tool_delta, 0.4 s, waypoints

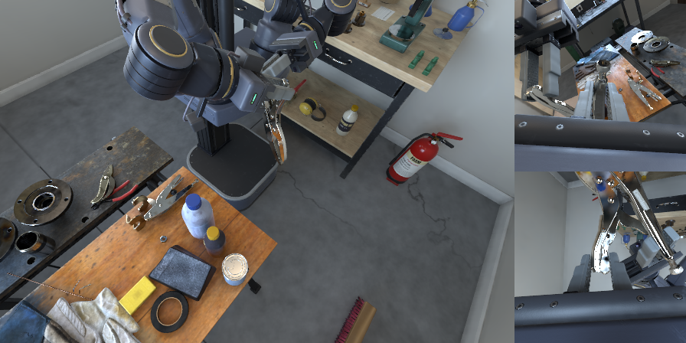R 67 308 364, 78 47 41, -52 12 85, 24. L 34 340 433, -71 29 -64, -44 52 73, 17. Camera 717, 6 86 51, 100 -7 0

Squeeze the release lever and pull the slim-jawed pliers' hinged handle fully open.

R499476500488500523476 L501499499501500501483
